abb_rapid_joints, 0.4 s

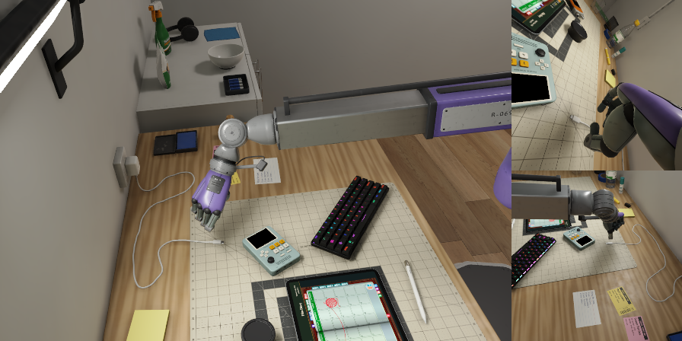R joints -38 85 314 35 -65 -87, 661 609 63, 22 9 -97, -37 93 0, 8, tips 17 29 104, 18 67 105, 7 37 87, -9 31 79, -18 32 71. Torso joints 566. Camera 57 1143 821, 52 -61 -60, -78 -62 -5
MoveAbsJ [-38.4,85.4,313.8,35.2,-65.1,-87.2], vmax, fine, tool0;
g_MoveTo 8.0;
Set_thumb [17.1,28.9,104.1];
Set_index [18.0,66.8,104.8];
Set_middle [6.5,36.8,87.0];
Set_ring [-8.7,31.3,78.5];
Set_little [-18.3,32.0,70.5];
Set_torso [566.4];

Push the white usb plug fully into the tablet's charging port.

MoveAbsJ [-38.4,84.3,317.2,36.2,-64.6,-90.6], vmax, fine, tool0;
g_MoveTo 7.5;
Set_thumb [17.2,28.8,104.1];
Set_index [18.0,66.9,104.7];
Set_middle [6.5,36.9,87.0];
Set_ring [-8.7,31.3,78.4];
Set_little [-17.6,32.1,70.7];
